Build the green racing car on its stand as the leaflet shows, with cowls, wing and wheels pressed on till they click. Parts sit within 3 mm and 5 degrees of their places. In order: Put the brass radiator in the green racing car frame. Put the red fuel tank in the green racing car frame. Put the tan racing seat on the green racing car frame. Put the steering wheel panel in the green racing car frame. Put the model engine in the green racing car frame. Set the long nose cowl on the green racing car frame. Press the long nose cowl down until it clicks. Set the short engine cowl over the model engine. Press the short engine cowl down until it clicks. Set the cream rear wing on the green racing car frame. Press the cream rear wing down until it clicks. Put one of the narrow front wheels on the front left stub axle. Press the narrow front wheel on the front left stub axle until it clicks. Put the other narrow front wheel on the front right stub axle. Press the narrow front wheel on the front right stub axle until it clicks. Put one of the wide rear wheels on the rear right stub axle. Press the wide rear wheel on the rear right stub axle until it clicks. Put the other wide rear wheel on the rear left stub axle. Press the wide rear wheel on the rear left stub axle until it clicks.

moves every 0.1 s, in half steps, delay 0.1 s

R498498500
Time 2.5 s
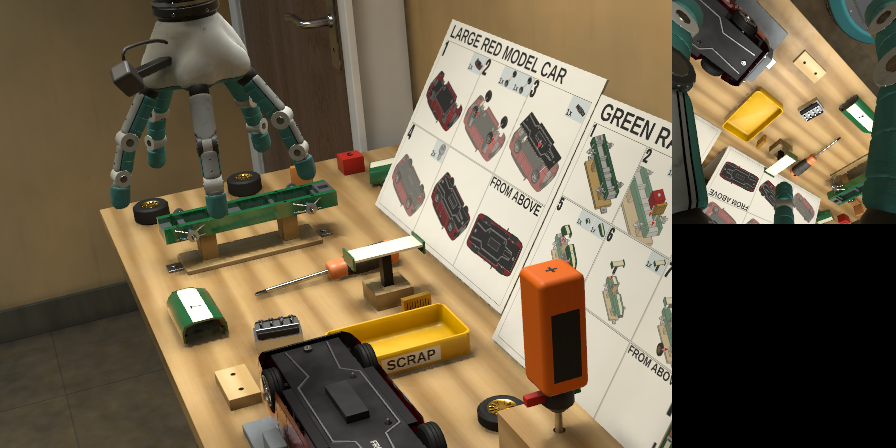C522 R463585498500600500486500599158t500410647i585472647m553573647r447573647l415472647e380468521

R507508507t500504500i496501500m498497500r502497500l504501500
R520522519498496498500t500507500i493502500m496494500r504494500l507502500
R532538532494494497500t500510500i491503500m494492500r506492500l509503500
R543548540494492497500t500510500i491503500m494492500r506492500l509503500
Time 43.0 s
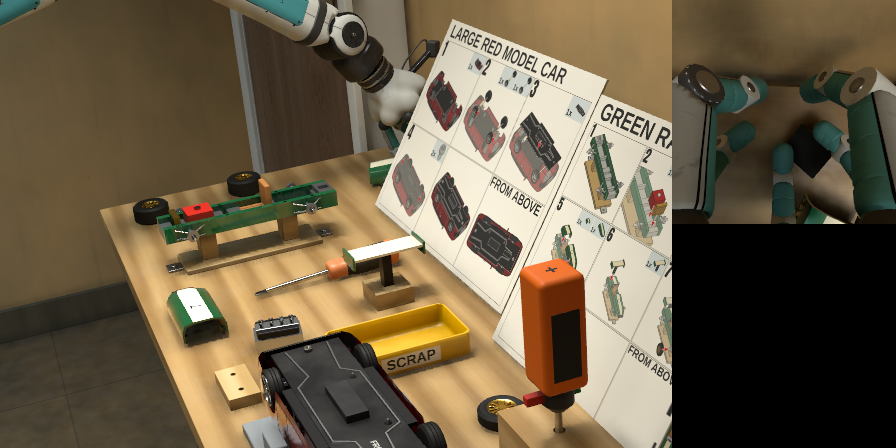C522 R528647690556580522461548422050t500468647i531490647m519526647r480526646l469490647e415547633

R497460497
R489450488r501500501
R482452477r502497500
R480458470
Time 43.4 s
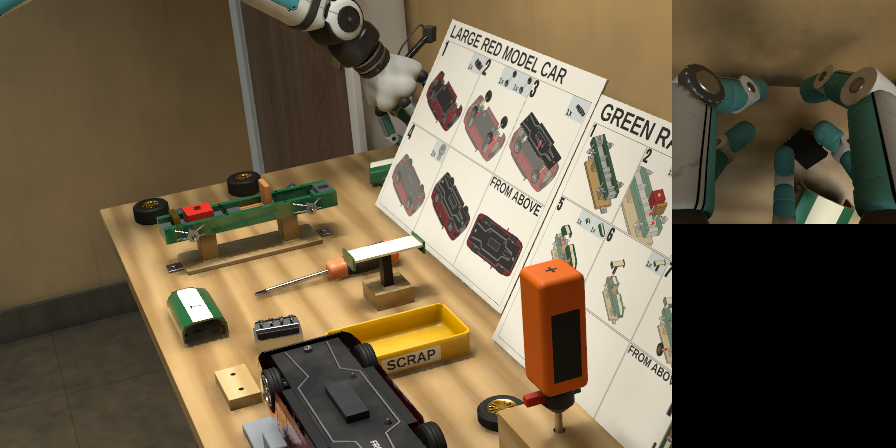C522 R526640689556580522461549422052t500468647i531490647m519526647r479530647l469490647e413542632

R482470471r502497499
R489484482
hold
R498498499
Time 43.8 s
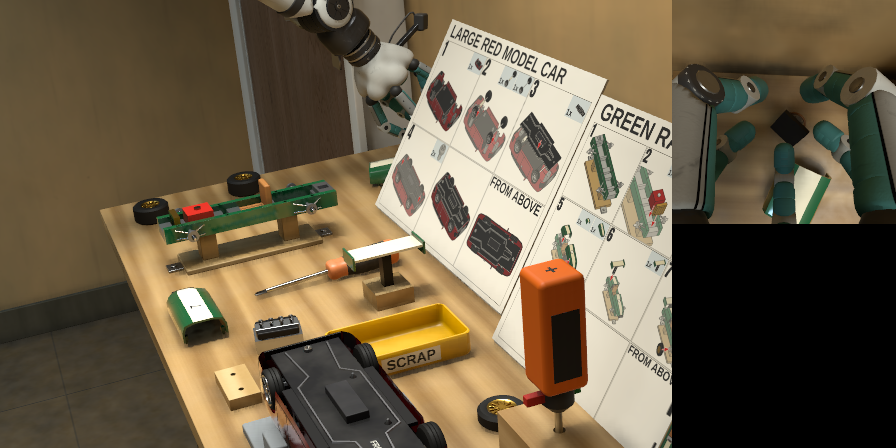C522 R524635684556580522461549422049t500468647i531490647m519526647r481527646l469490647e410534629

hold
hold
hold
R488504486496498511500
R476510471490496524500
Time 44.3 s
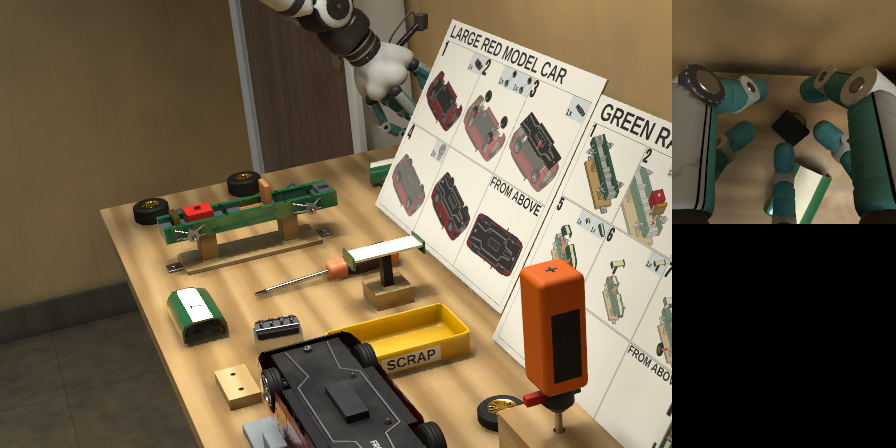C522 R524635684556580522461548422049t500468647i531490647m519526647r481526646l469490647e410534629

R468514464488494532500
R468518464487494534500
R477524474491496522500
R489526488497498510500
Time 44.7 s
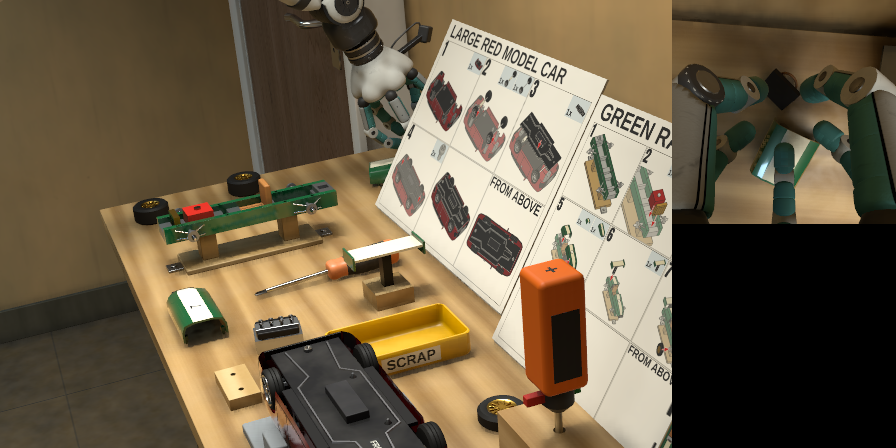C522 R517639678537592516456532416049t500468647i531490647m519526647r481526646l469490647e412535627

R492522493499500504500
R490512492
R477506486r499501501
R463502477
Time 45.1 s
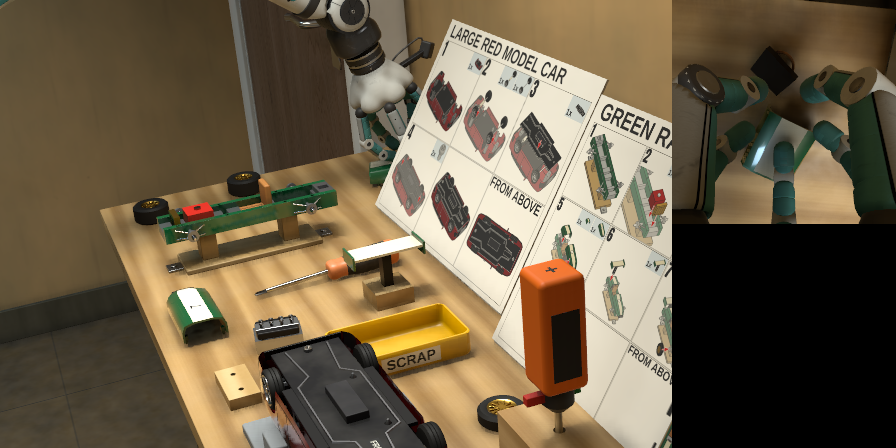C522 R515643676533593514455529416047t500468647i531490647m519526647r483524645l469490647e413537627

R456500473r497504503
R456498473r497505502
R458498474r497504502
R458498474
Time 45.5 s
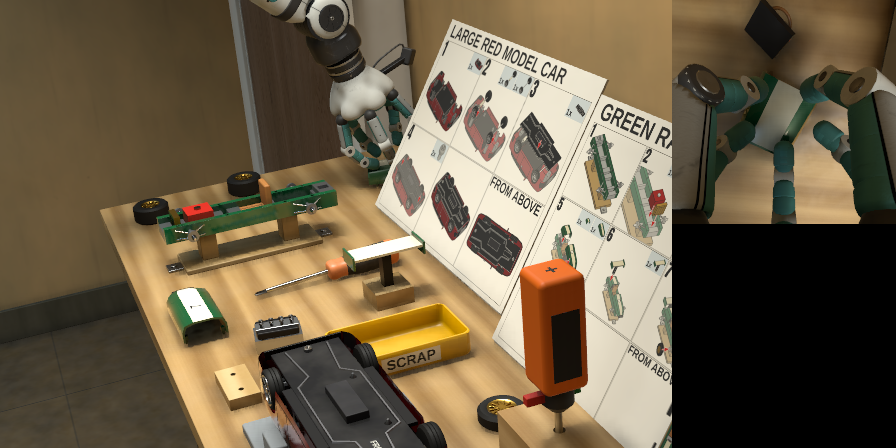C522 R506644671533593514455529416049t500468647i531490647m519526647r481526647l469490647e409529625

R456498473r500499500
R456498473r501499499
R456498473
R458496474
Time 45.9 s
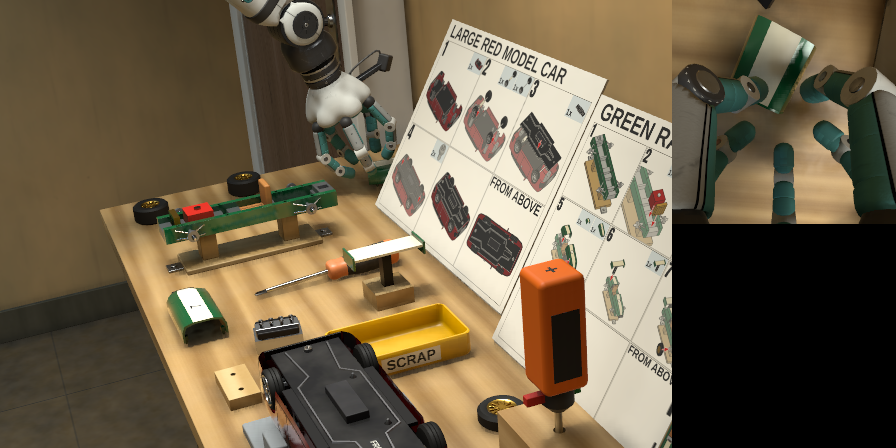C522 R497644666533593514455529416050t500468647i531490647m519526647r480527647l469490647e404521622

R470490482
R483482488
R492472493
R497466497
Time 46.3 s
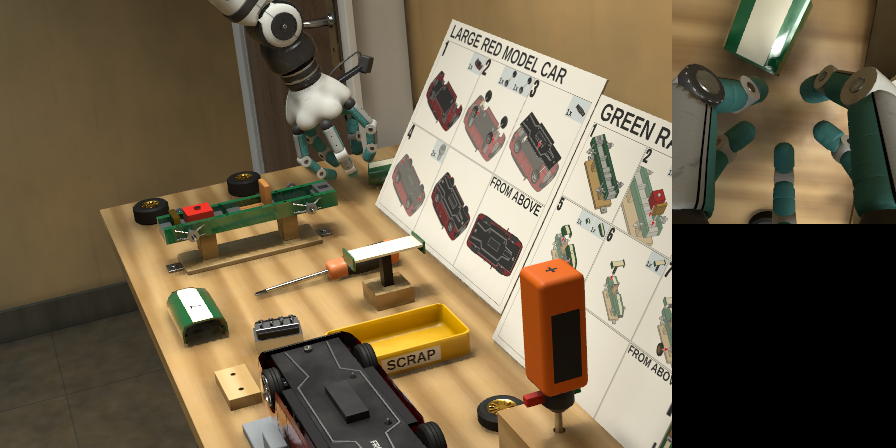C522 R490642662533593514455529416049t500468647i531490647m519526647r481527647l469490647e401516620

R499478497
hold
R501498498
hold
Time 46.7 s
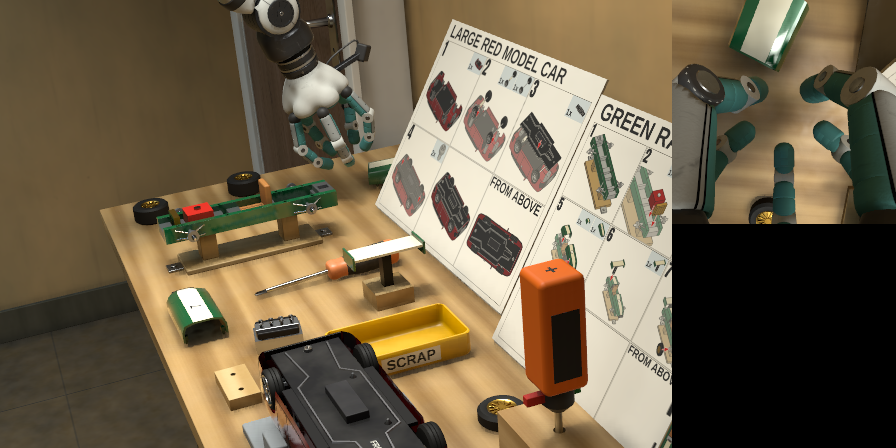C522 R490638662533593514455529416049t500468647i531490647m519526647r481527647l469490647e399514619

R499494497t500498500i502499500m501501500r499501500l498499500
R498486499497494501500t500495500i505498500m503504500r497504500l495498500
R497478501495484503500t500492500i508497500m505507500r495507500l492497500
R499484504491466503500t500490500i510497500m506508500r494508500l490497500
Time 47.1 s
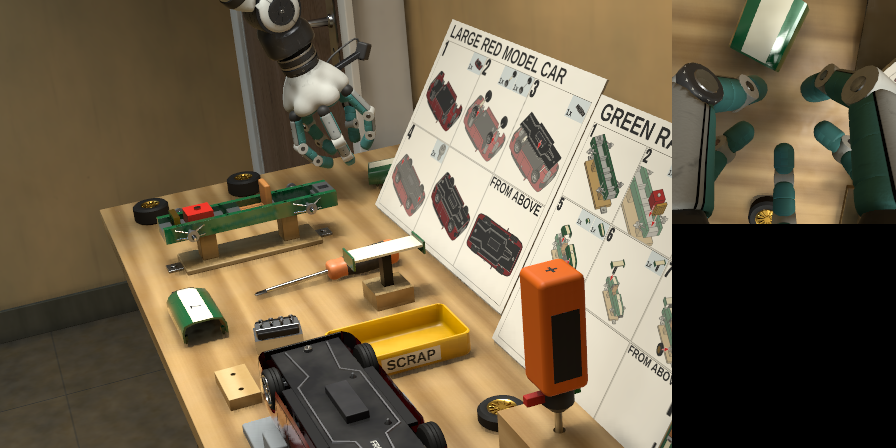C522 R490637662532594514456528415053t500465647i533489647m520528647r480528647l467489647e398514619

R498496508484450505500t500489500i511497500m507509500r493509500l489497500
R499502510480438508500t500489500i511496500m507509500r493509500l489496500
R498500512480430508500t500489500i511496500m507510500r493510500l489496500
R498500512482428509500t500489500i511496500m507510500r493510500l489496500
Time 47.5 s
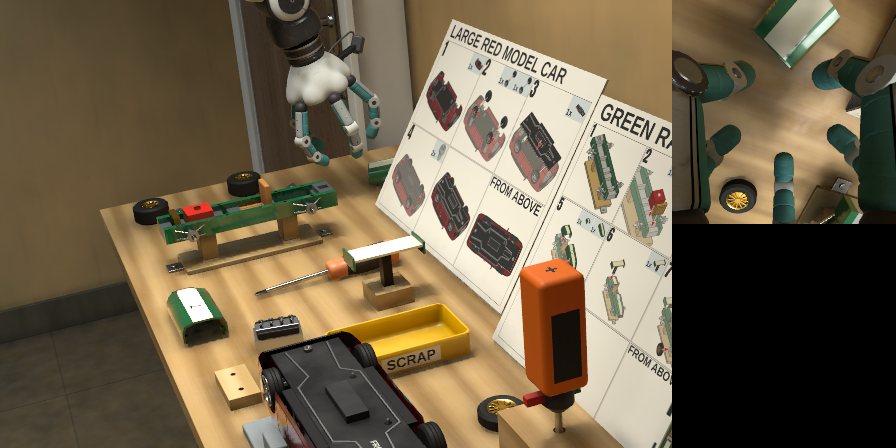C522 R490636664523596513488516402078t500452647i545486647m528538647r472538647l455486647e400516620

R496500511484428510500t500489500i511496500m507510500r493510500l489496500
R496502511488428511500t500489500i511497500m507509500r493509500l489496500
R498502512490428511500i508498500m505507500r495507500
R498502512492426512500l495499500
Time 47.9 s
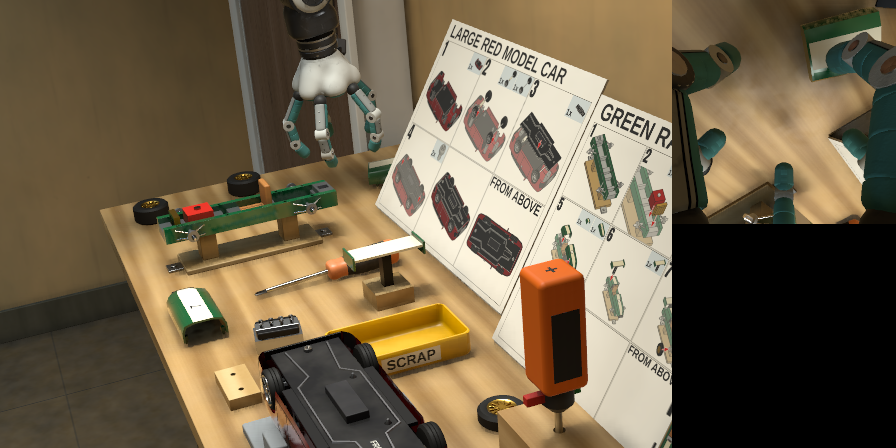C522 R489636667509599510541505409107t500438647i558481647m536549647r464549647l442481647e404521623

R498502512494426513500
R498502512496428511500t500499500
R496502511498428512500
R496502511500430513500
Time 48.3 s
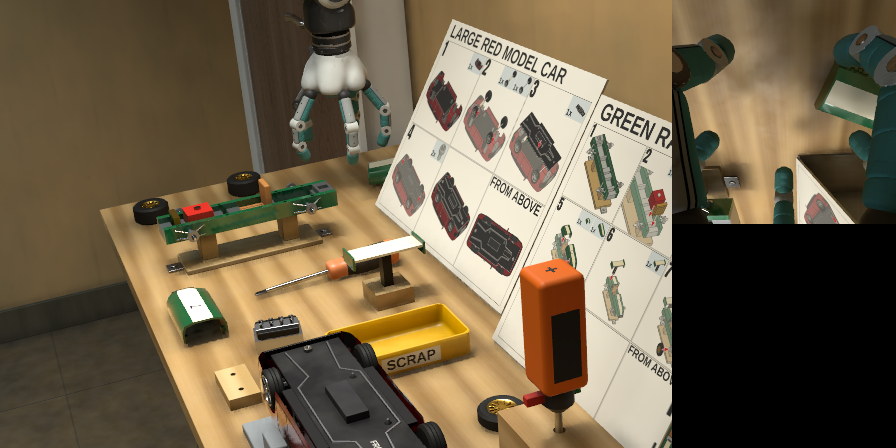C522 R488637670496600506583507444116t500435647i562480647m539553647r461553647l438480647e409529626

R496502511502436513500
R498500508501450511500
R499498504502466507500
R498498499501484504500
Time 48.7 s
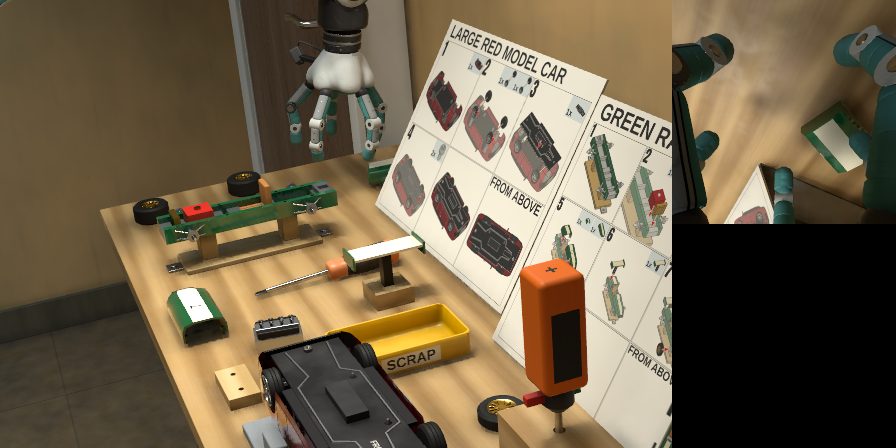C522 R488638672484599502598516488116t500434647i562480647m539553647r461553647l438480647e413538629

hold
R499498497500500500500
hold
R503498499
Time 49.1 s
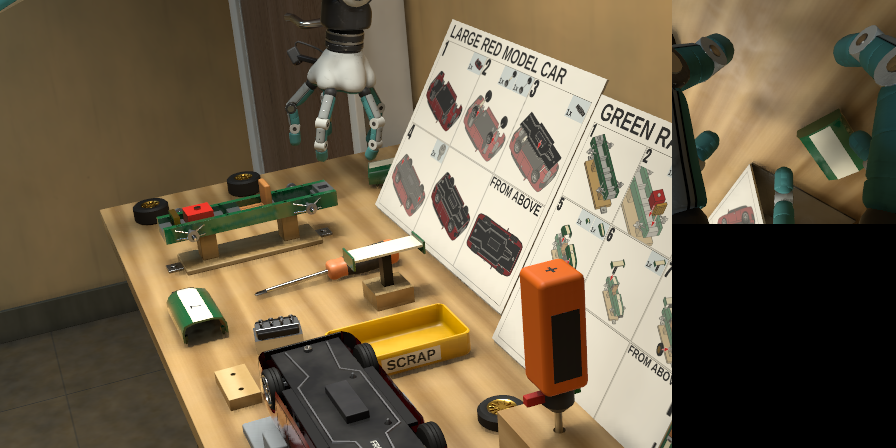C522 R487638673482598500598518495116t500434647i562480647m539553647r461553647l438480647e413539629

R516504501
R529512501
R527520500
R519526500
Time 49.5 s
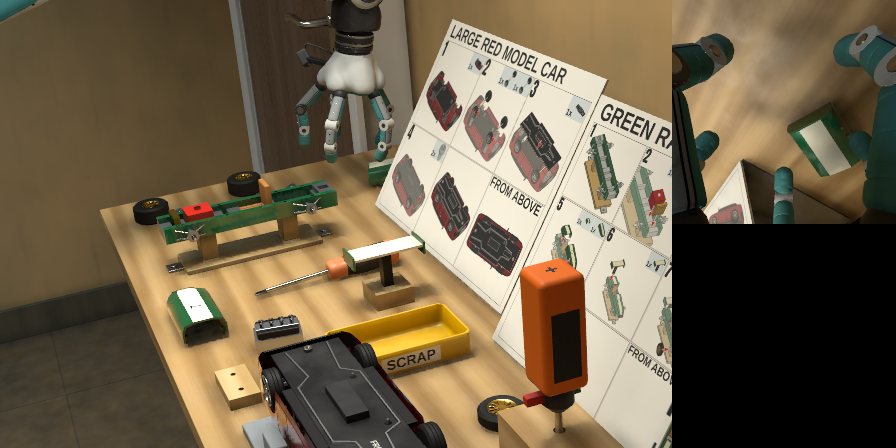C522 R492640673482598500598518495116t500434647i562480647m539553647r461553647l438480647e415545630

R508532501
R501536498
R499534497
R499528497t500502500i499500500r501499500l501500500
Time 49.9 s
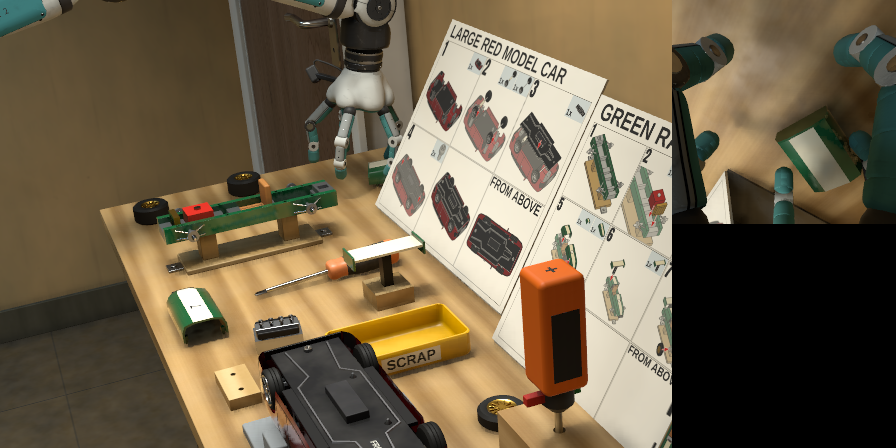C522 R494647674482598500598518495116t500434647i562480647m539553647r461553647l438480647e418552630

R501516498
R501506498t500503500i497501500m498498500r502498500l503501500
R503498497t500501500i499500500m500500499r500499500l501500500
R503498497t500503500i496501500m498497500r502497500l503501500
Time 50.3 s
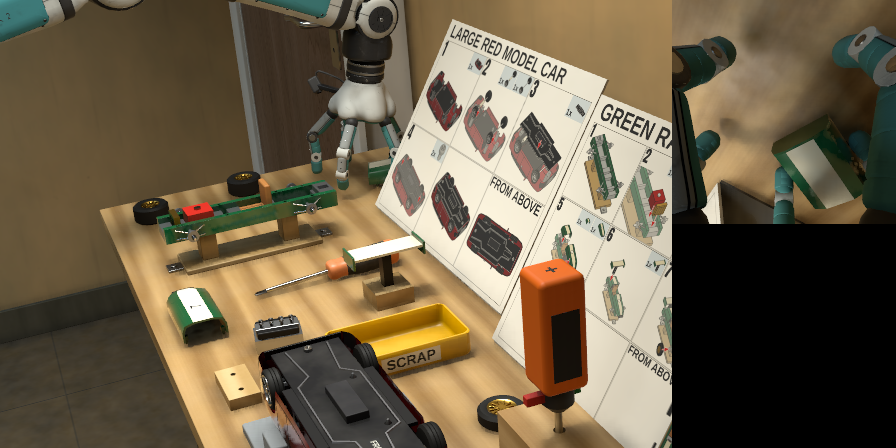C522 R494651674482598500598518495113t500436647i561480647m538553647r462552647l439480647e419555631

R503498497t500503500i496501500m497496500r502496500l504501500
R503500499i496501500r503497500
Rt500502500i497501500m497496500r502497500l504501500
R499498497t500498500i499500500m500500499r500500499l500500499
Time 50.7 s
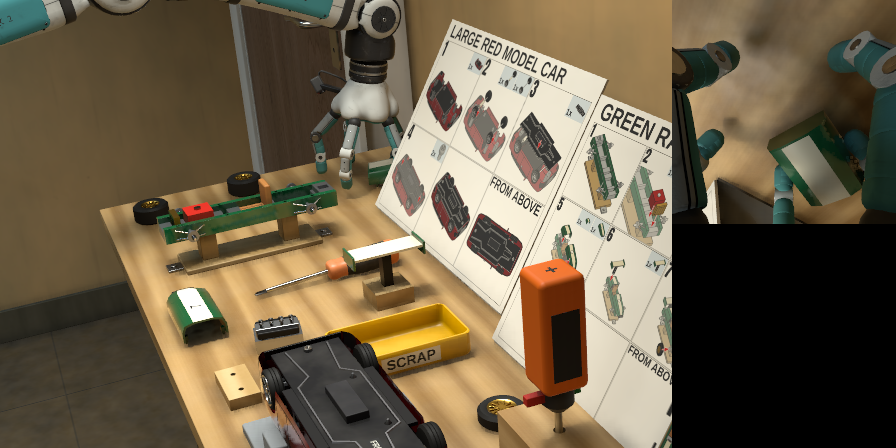C522 R495651674482598501598518495105t500439647i557481647m536549647r464549647l443481647e419557631

Rt500501500i497501500m498498500r502498500l503501500
Rr502498500l502501500
Rt500502500i497501500m498497500r503497500l503501500
Rr502498500
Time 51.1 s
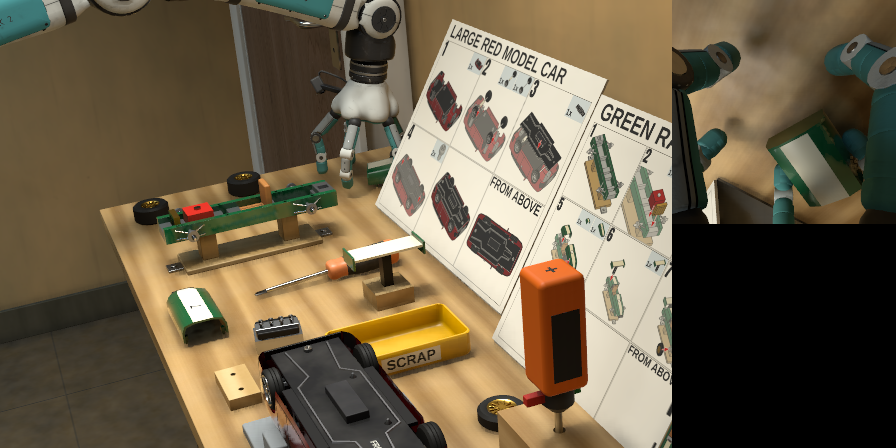C522 R495651674482598501598518495103t500440647i554482647m535547647r465547647l445482647e419557631

R494496498i501500500m499500500r501500500l499500500
R492496498t500498500i505499500m501503500r499503500l496499500
R492494498t500496500i507498500m502505500r498505500l494498500
R494496498t500498500i504499500m501503500r499503500l496499500
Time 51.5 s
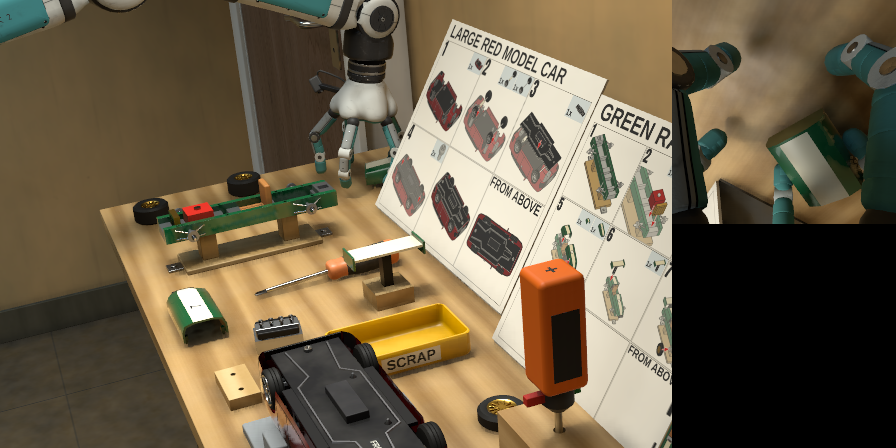C522 R495651674482598500598518495104t500440647i556482647m536548647r465548647l444482647e419556631

R494496498t500496500i505498500m503504500r497504500l495498500
R494496498t500496500m502503500r497504500l496499500
Rm502503500r498503500
hold
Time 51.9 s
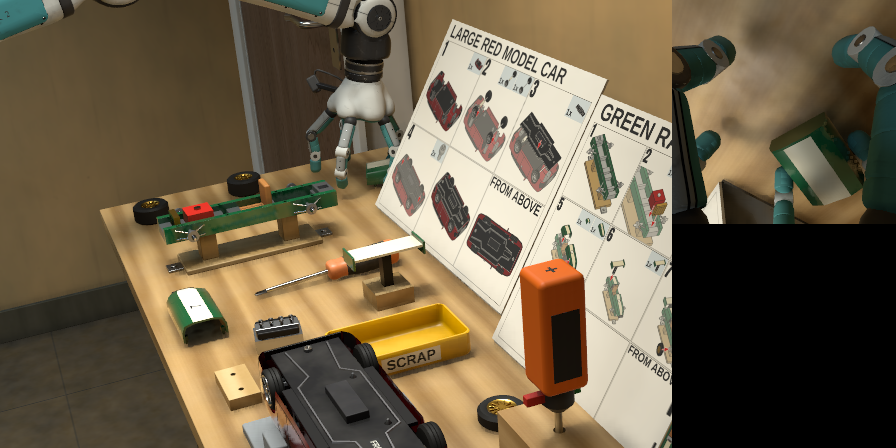C522 R494650674483598501598517495114t500435647i561480647m538552647r462553647l439480647e418554631

hold
R499500496t500502500i499500500m499499500r501499500l502500500
R502500494t500504500i497501500m498497500r502497500l504501500
R504500495
R503500497i498501500l502501500
R503498499t500502500i496501500m497497500r502497500l504501500
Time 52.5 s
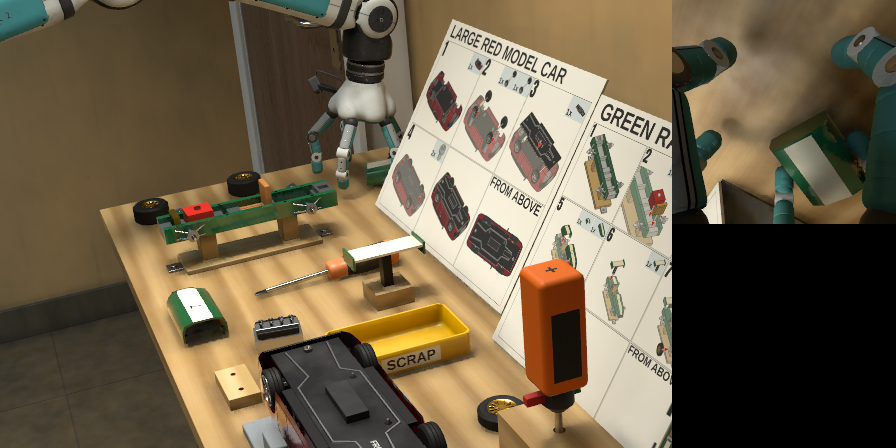C522 R494651673482598500598518495110t500437647i560480647m537551647r463551647l441481647e419555630

R503498497t500502500i496501500m497496500r503496500
Rt500502500r502497500l503501500
Rt500499500i499500500m499499500r501499500
Rt500501500i498501500m498498500r502498500l503501500
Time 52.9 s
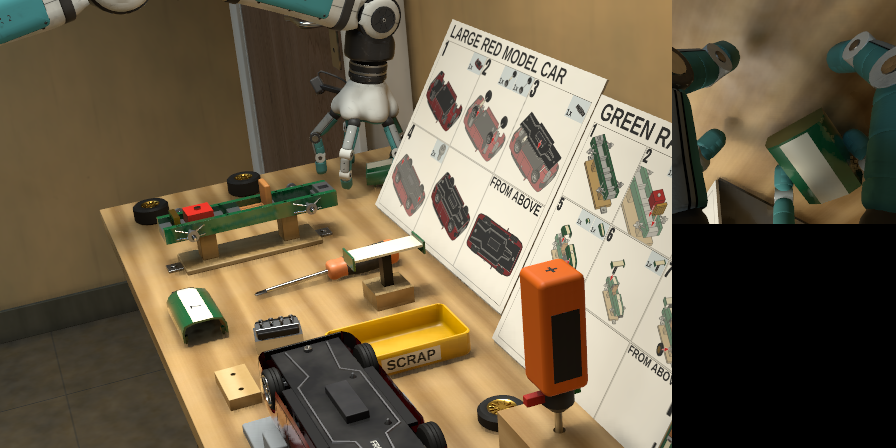C522 R495651673482598501598518495104t500440647i556482647m535548647r465548647l444482647e419557630

Rt500502500i497501500m497497500r503497500l504501500
hold
Rr502498500l502501500
Rt500501500i501500500m499501500r501501500l498499500
Rl497499500
R499484497
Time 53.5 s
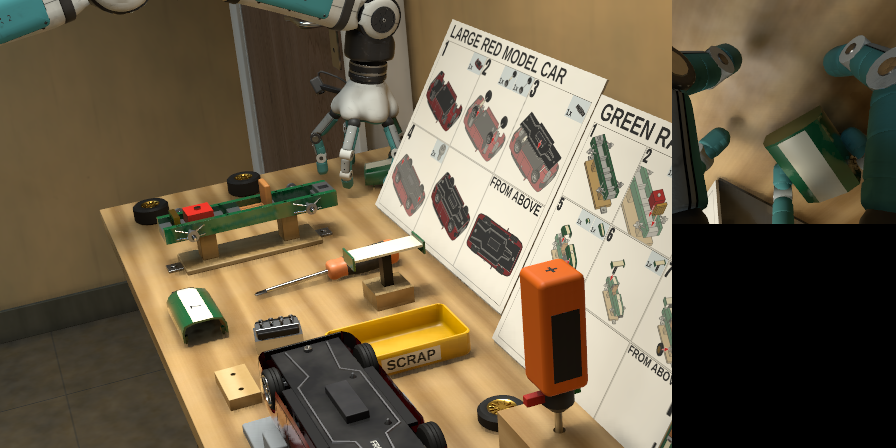C522 R495651673482598501598518495100t500441647i554482647m535546647r465546647l448483647e419556630

R499462497m499501500
R497450497503490499500
R494454494503474497500m498501500
R493468489506456496500r502500500
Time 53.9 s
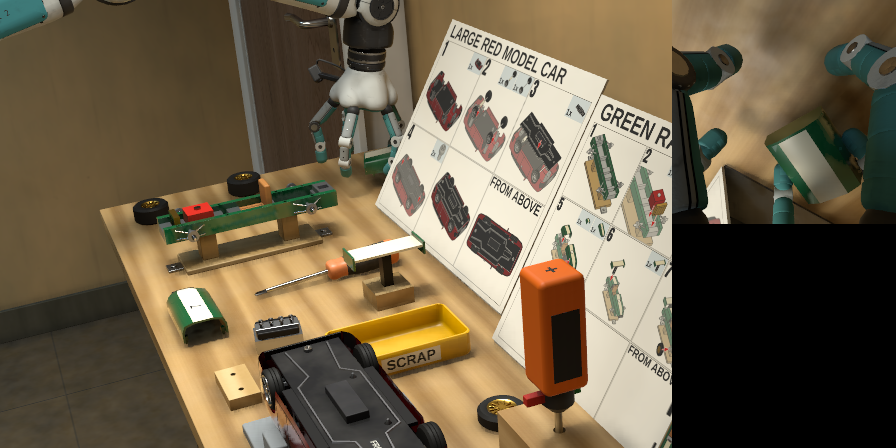C522 R495645673483599501598517498101t500442647i555482647m535547647r465547647l445482647e418552630

R492484485509436492500
R491496482509424490500
R489498484509420492500m498499500
R489496484509420492500
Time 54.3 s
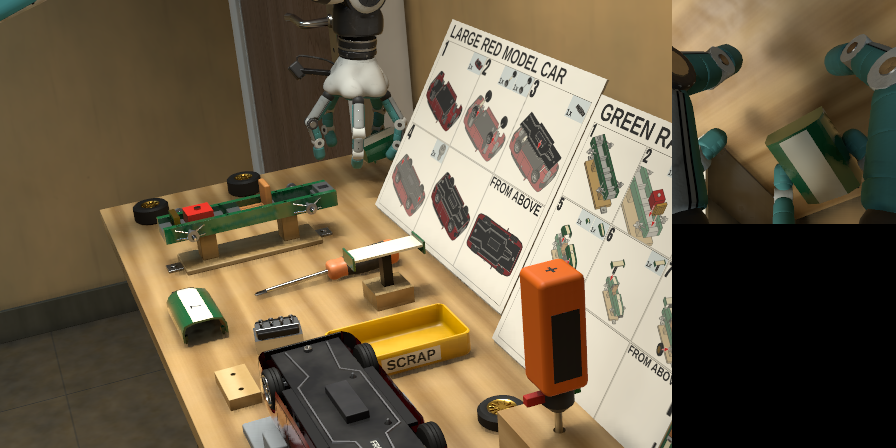C522 R494641671488599500590511542102t500442647i555482647m535548647r465547647l445482647e415543629

R489496482509420492500r503500499
R489496482507420492500
R489498482505420491500m497499499
R489498484503418490500
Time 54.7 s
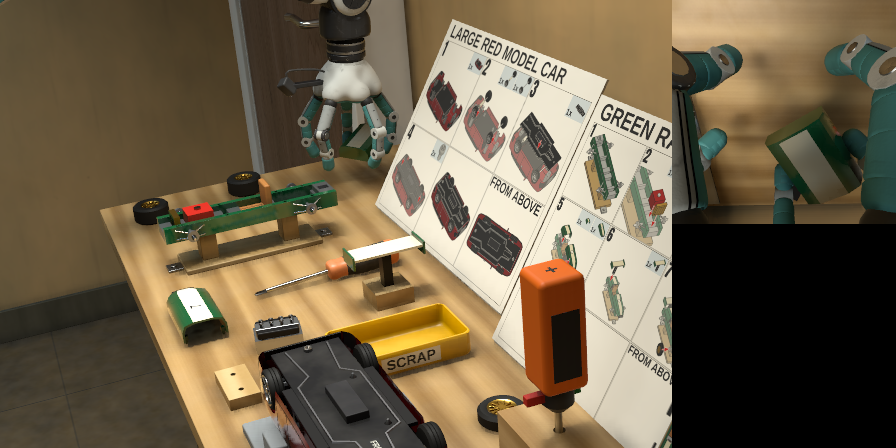C522 R492641667494600500550503587101t500442647i555482647m535548647r466547646l445482647e412535627

R489498484501418490500
R489496482501420492500m497499500r503499500
R489496482499420491500
R489498482499420491500r503499501
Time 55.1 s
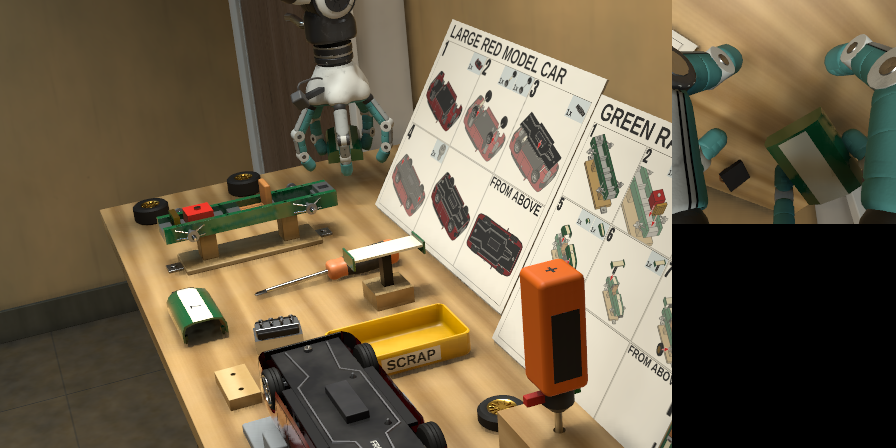C522 R490641664501600500490500599101t500442647i555482647m535547646r465548646l445482647e409529625

R489498484497420491500
R489498482494418492500
R489496484492418491500
R489498482492420491500
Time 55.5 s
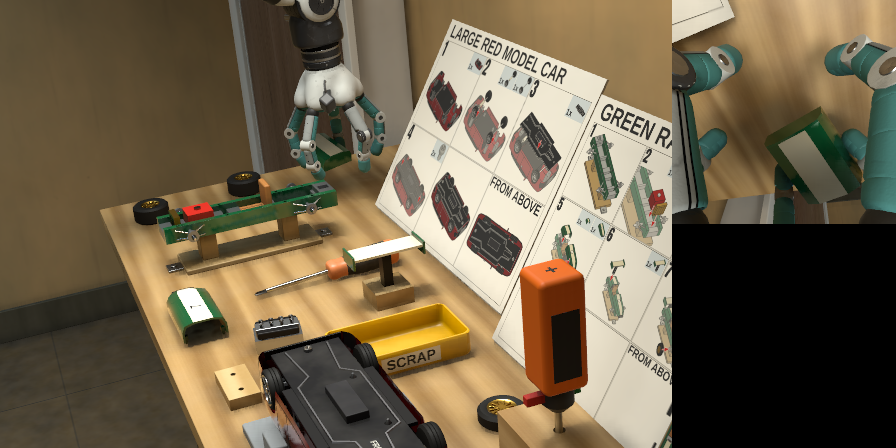C522 R488641661507600500434505575101t500442647i555482647m534547646r465548647l445482647e406523623

R489496482490420491500
R489498482490424491500m497499501r503498500
R490498484490428492500
R494506487494442494500
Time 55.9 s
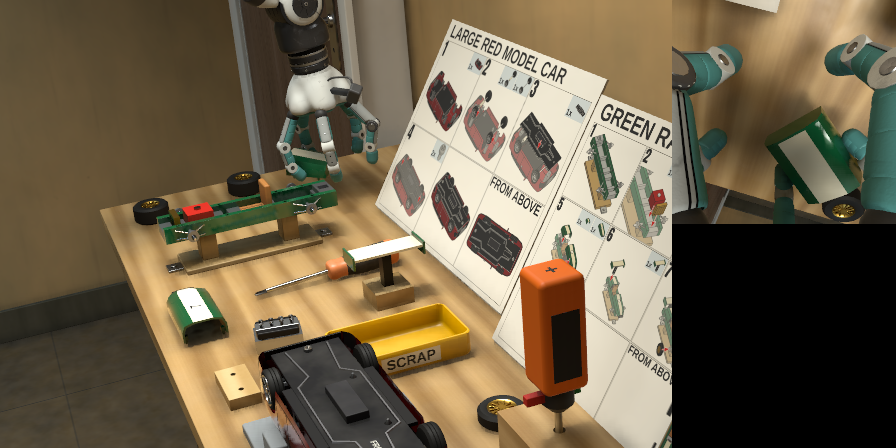C522 R486641657514599500404514524101t500442647i555482647m535547646r466547647l445482647e402519622

R496518492497466497500m496499500
R496520494498484499500r504499499
hold
hold
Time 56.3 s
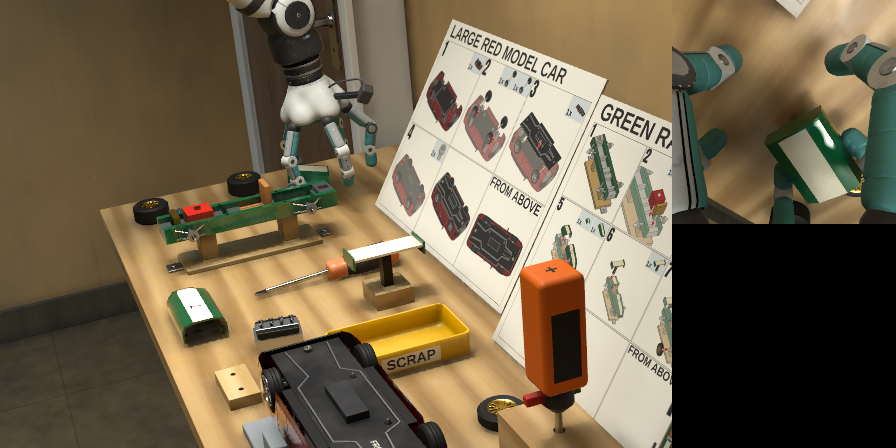C522 R485644656517599501402517493100t500442647i555482647m534547647r466546647l445482647e402519621

hold
R501498498m496499499
R501500498501500498500
R496502499497500495500r504500500
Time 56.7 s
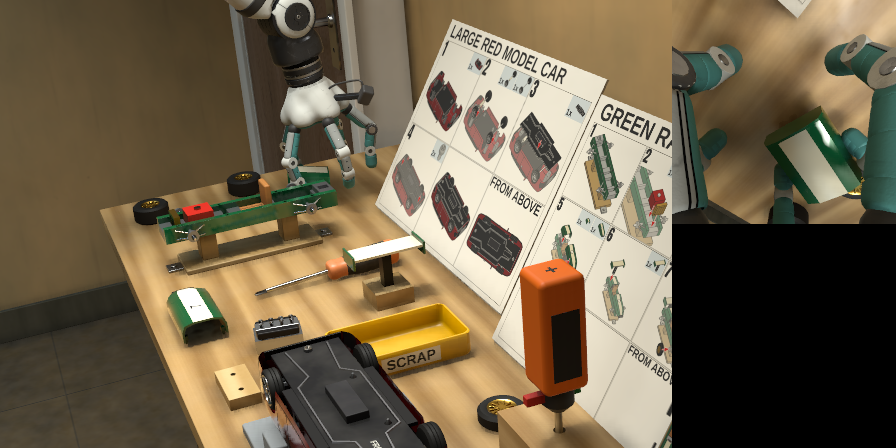C522 R485644656517599501402517493100t500442647i555482647m534547647r466546646l445482647e402519621

R494506500497498491500
R496510501
R498514499m496500500r504500500
R500514500
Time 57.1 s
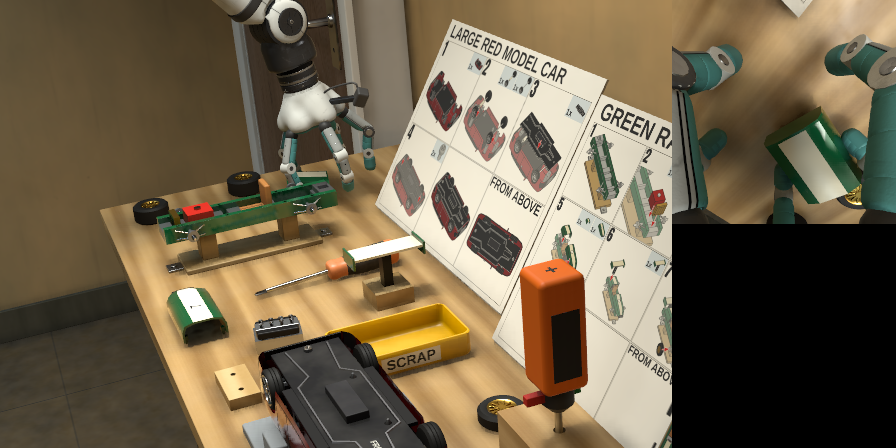C522 R485646656521598500403521492100t500442647i555482647m534547646r466547646l445482647e402518622

R499514497
R499514497
R499512497r504500500
R499506497
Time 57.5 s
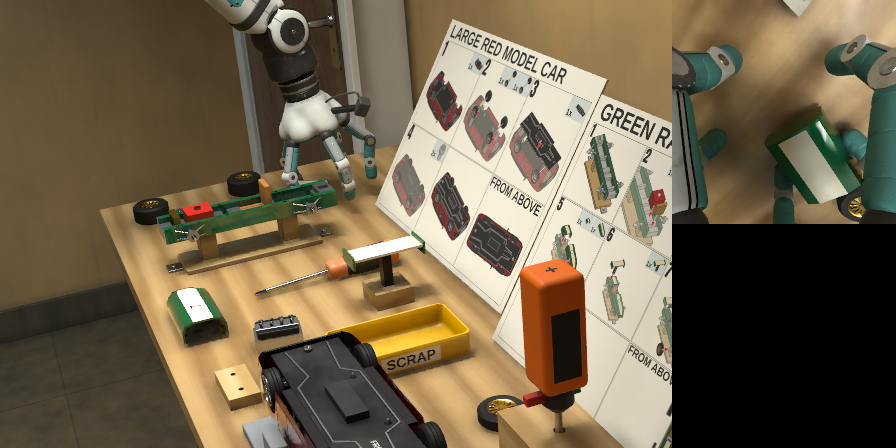C522 R485650656521598500403521492101t500442647i555482647m534547647r466547646l445482647e403520623

hold
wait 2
R501498498t500498500i503499500m498502500r503502500l497499500
R503496499i502499500m497502500l498500500
R504496499t500495500i505498500m500505500r500505500l495499500
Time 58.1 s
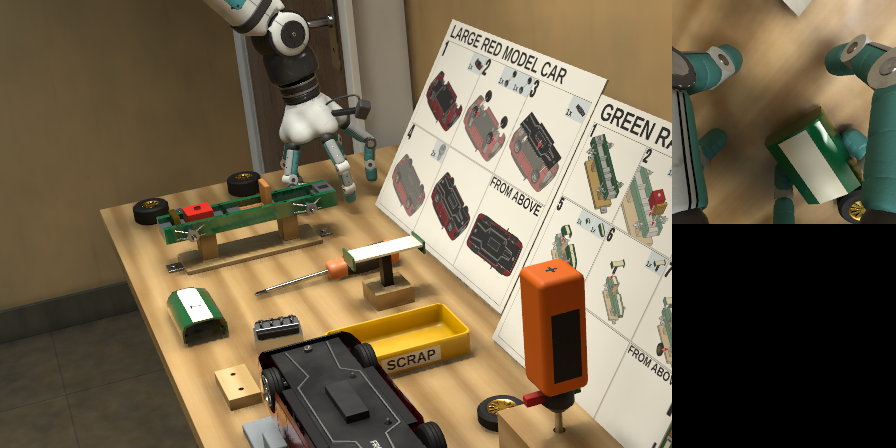C522 R485651656521598500403521492101t500441647i555482647m534547647r466547647l445482647e404521623

R503496499t500499500i502499500m498502500r501502500l499500500
R503496497t500496500i504499500m501504500r499504500l496499500
R503496497t500496500i504499500m502505500r498505500l496498500
Rm503505500r497505500
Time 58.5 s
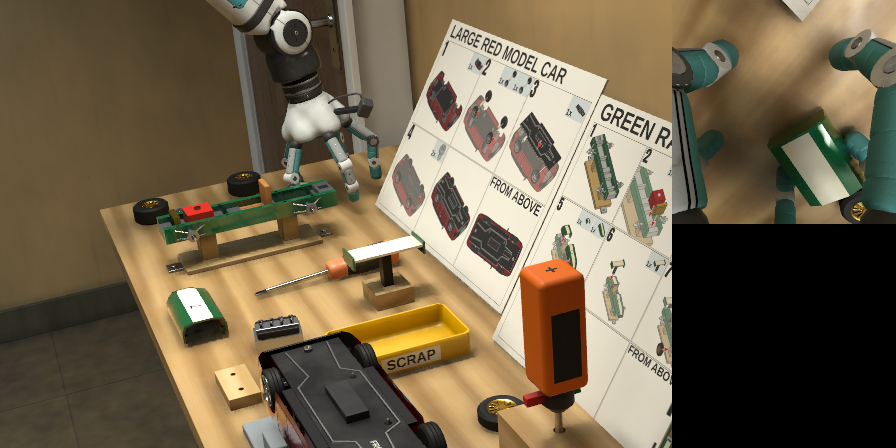C522 R486650656521598500403521492108t500438647i559481647m535551647r465551647l441481647e404521623

Rm503502500r497502500
Rm502499500r498499500l499500500
hold
R501494498
R499476497m500499500r500499500
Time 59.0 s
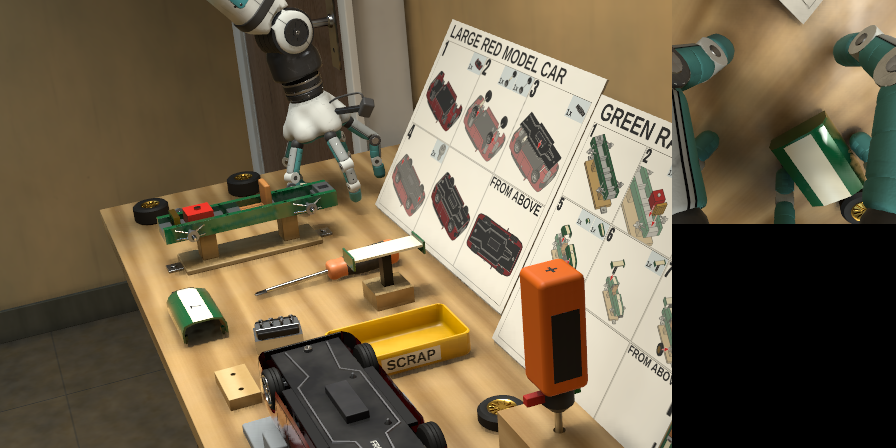C522 R486650656521598500403521492117t500434647i562480647m539554647r461554647l438480647e404521623

R500454500t500502500i499500500m500498500r501498500l502501500
R505444504497504495500t500505500i496501500m497496500r503496500l505502500
R514444509493508489500t500509500i493502500m495493500r505493500l508503500
R532450525484514478500t500510500i490503500m494492500r506492500l510503500
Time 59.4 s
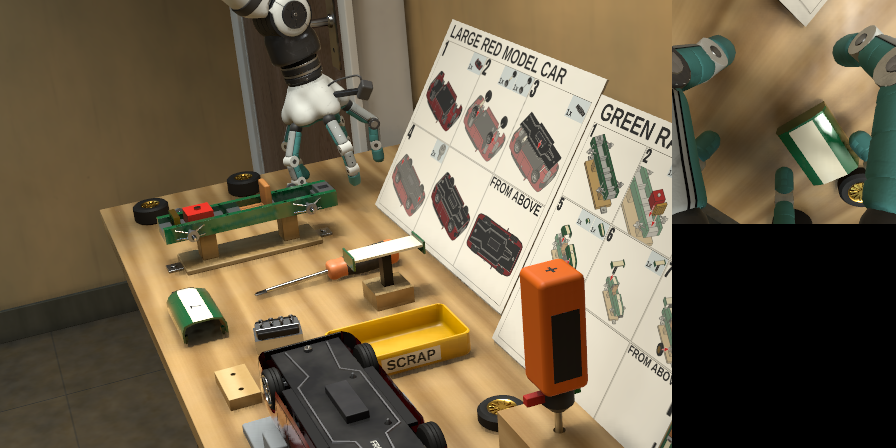C522 R487642657523597499403523493113t500436647i561480647m538552647r462552647l440480647e401517622

R551462538477520467500i489504500m494491500r506491500l511503500
R567480551476524457500i491503500m494492500r503495500l505501500
R579496560478526451500t500504500i496502500m497496500r503496500l505502500
R583512561485526443500t500505500i497501500m498497500r503496500l503501500
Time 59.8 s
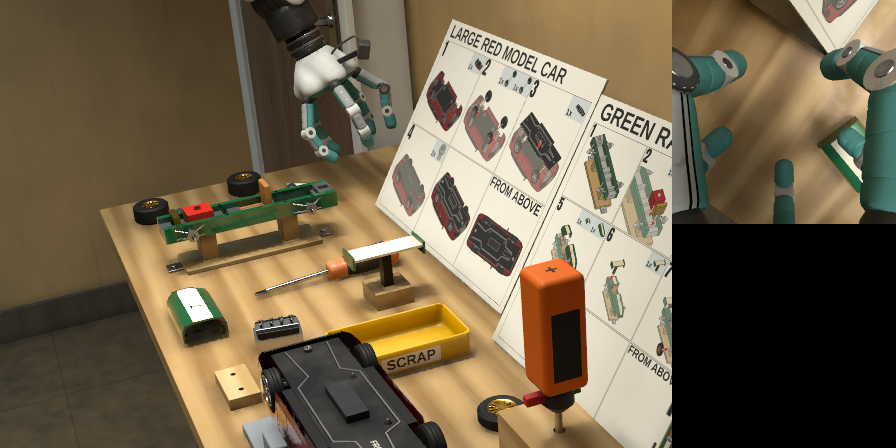C522 R498634664542589481410543501091t500446647i550484647m531543647r469543647l450484647e400521630

R578520557491522436500t500503499i496501499m498497499l504501499
R559510545498516434500t500502499i495501499m497496499r502497499l504501499
R542496533505510434500t500501500i499500500m499499500r501499500l501500500
R527490521507504446500i501500500
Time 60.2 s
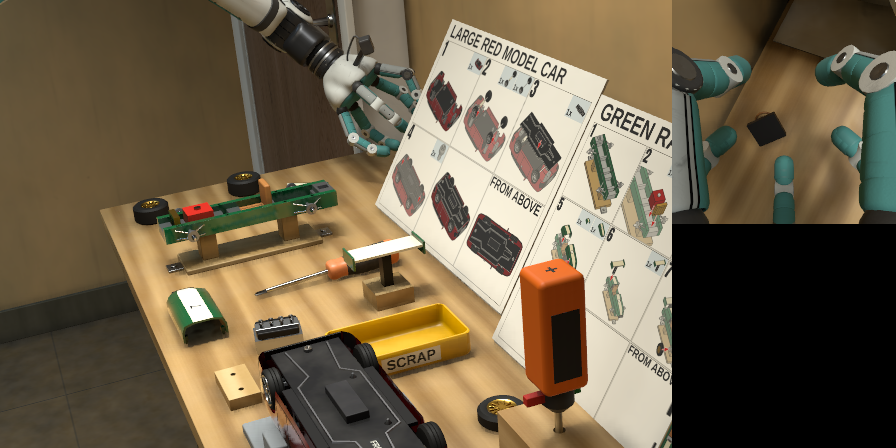C522 R515636676571561465438578510082t500450646i545485646m528539646r471540646l454485646e404541644

R515494511506502462500
R507496504502500480500m501501500l499500500
hold
hold
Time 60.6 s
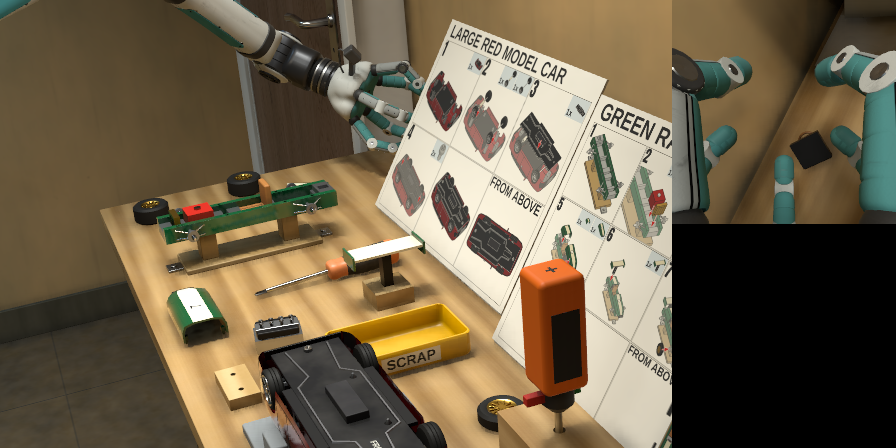C522 R520634680585540465463592515082t500451647i546485646m528539646r472539647l454485646e405548648

R499498497
R501498498
R517504499
R532512500501500503500
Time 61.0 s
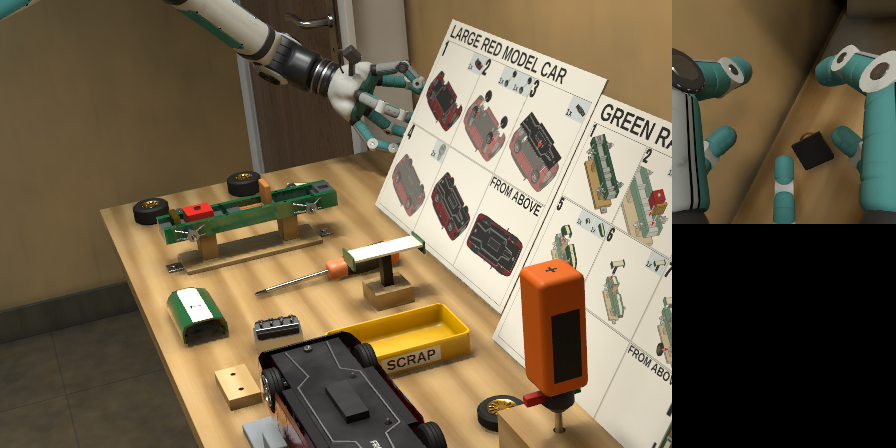C522 R520634680585539466463592515082t500451647i546485646m529540646r472539647l453485646e405548648

R529524501
R516530501
R507534498
R501530496t500502500i499500500m499499500r501499500l501500500
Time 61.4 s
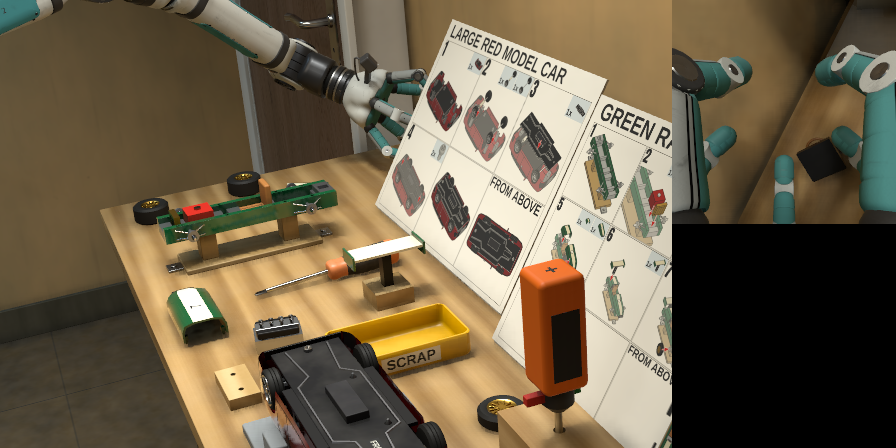C522 R526639680585541465462591515082t500451647i546485646m529540646r472539647l453485646e408556648

R497520497i498500500r501498500l502501500
R496508499t500503500i497501500m498497500r502497500l503501500
R496502499i498501500m499498500r501498500l502501500
R497502497t500505500i496502500m497496500r503496500l504501500
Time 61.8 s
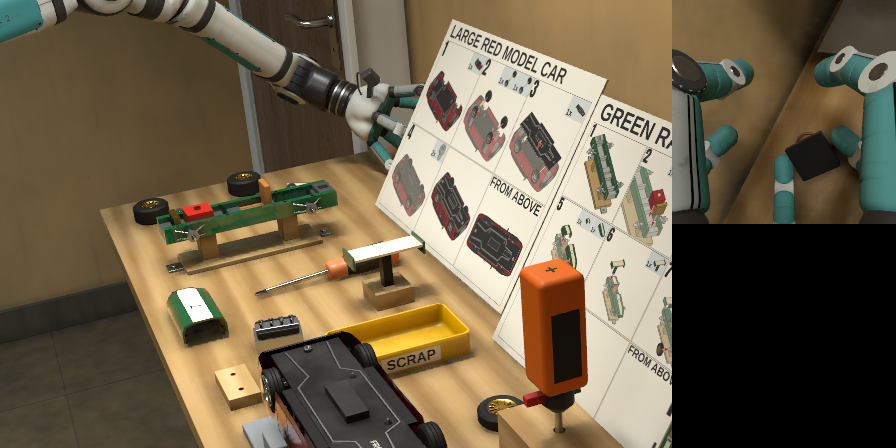C522 R526644680585540466462591515079t500453647i545485646m528539646r473538647l455485646e408560648

R497502497t500505500i496502500m497496500r503496500l504502500
R496502499i496501500l504502500
Rt500502499r502497499
hold
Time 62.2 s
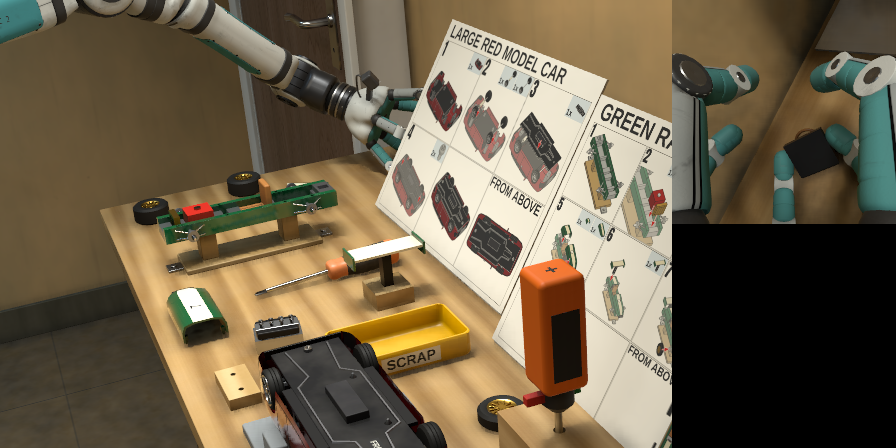C522 R526645681585540466462591515069t500458647i540487646m526535646r475534647l459487646e408561648

Rt500502499i497501499m497498499r503497499l503500499
Rt500502500
R499494497l502500500
R499478497i499500500r502499500
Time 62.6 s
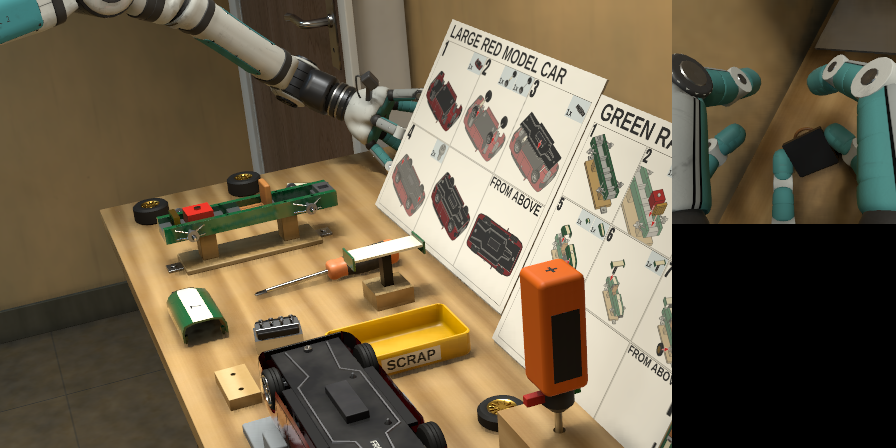C522 R526645681585540466462591515065t500460646i538488646m525534646r476532646l462487646e408561649

R494460498t500498501i502499501m499500501r500502501l499500501
R475458500
R451466503m498500501r501502501
R422478506500502500500m498499500
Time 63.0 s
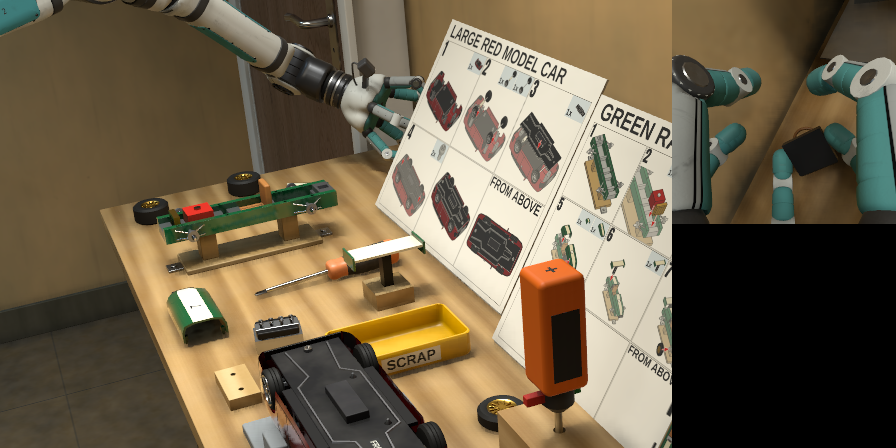C522 R524639681585540466462591515067t500459647i538487646m525534647r475533647l462487646e407554648

R401488508r502501500
R389492510m498499499
R389492510499504502500m497499499r502500499
R401494508
